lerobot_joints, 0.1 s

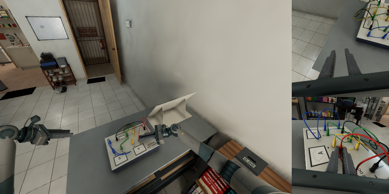R joints 27 29 -44 85 -75 52 -77, 581 -15 80, 9 93 -35, 100 -9 0, 11. L joints 13 32 22 110 63 -99 145, 578 425 207, 51 -43 -75, -65 -76 0, 28. Torso joints 845. Base. Camera 141 -8 766, 81 -8 -58, -10 -99 0
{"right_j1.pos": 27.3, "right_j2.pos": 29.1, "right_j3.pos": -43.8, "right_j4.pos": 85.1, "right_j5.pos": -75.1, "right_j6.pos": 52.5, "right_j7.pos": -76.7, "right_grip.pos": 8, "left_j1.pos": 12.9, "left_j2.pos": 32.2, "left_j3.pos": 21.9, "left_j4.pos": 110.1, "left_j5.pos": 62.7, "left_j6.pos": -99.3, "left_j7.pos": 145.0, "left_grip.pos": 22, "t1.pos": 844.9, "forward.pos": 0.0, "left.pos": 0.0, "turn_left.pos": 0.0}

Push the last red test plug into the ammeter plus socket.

{"right_j1.pos": 27.3, "right_j2.pos": 29.0, "right_j3.pos": -44.0, "right_j4.pos": 85.0, "right_j5.pos": -75.4, "right_j6.pos": 52.4, "right_j7.pos": -76.6, "right_grip.pos": 0, "left_j1.pos": 12.9, "left_j2.pos": 32.2, "left_j3.pos": 21.8, "left_j4.pos": 110.0, "left_j5.pos": 62.7, "left_j6.pos": -99.3, "left_j7.pos": 145.0, "left_grip.pos": 22, "t1.pos": 844.7, "forward.pos": -0.1, "left.pos": 0.2, "turn_left.pos": 0.0}
